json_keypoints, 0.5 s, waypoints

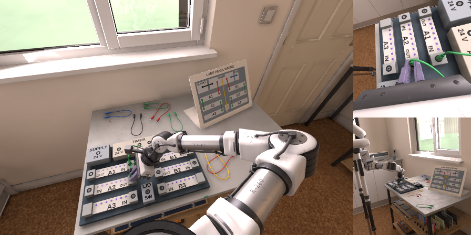R 588 65 54, 0 62 -78, 100 0 -1, 10. Base. Camera 249 -23 672, 70 -20 -69, -28 -96 0
{"arm": {"points": [588.6, -9.9, 148.5, 572.9, 64.5, 54.5, 603.3, 64.5, 54.3]}, "base": [0.0, 0.0, 0.000]}

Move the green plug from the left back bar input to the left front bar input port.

{"arm": {"points": [588.1, -11.7, 150.6, 565.0, 62.7, 56.6, 610.4, 62.7, 56.3]}, "base": [-0.1, 0.0, 0.000]}
